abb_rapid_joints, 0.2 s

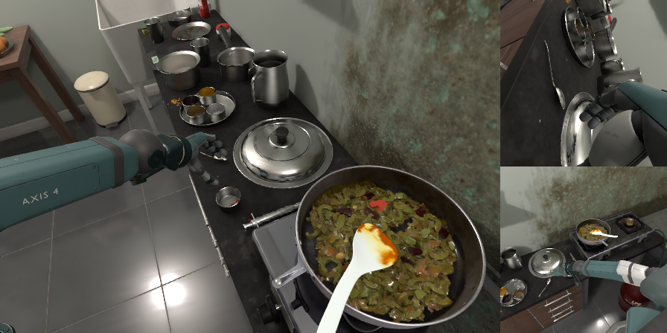R joints -80 29 89 15 -37, 183 665 74, 40 20 -89, -32 94 7, 69, tips 15 5 124, 21 89 126, 4 89 125. Torso joints 477. Camera 482 286 589, -32 58 -74, 92 38 -10
MoveAbsJ [-80.2,28.7,88.8,14.6,-36.8], vmax, fine, tool0;
g_MoveTo 69.1;
Set_thumb [15.1,4.9,124.4];
Set_index [20.7,88.9,125.5];
Set_middle [3.8,89.2,125.2];
Set_torso [476.8];

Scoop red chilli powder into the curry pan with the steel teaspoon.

MoveAbsJ [-81.1,33.2,80.9,20.7,-28.0], vmax, fine, tool0;
g_MoveTo 69.6;
Set_thumb [15.2,4.6,124.4];
Set_index [20.7,89.1,125.5];
Set_middle [3.8,89.4,125.2];
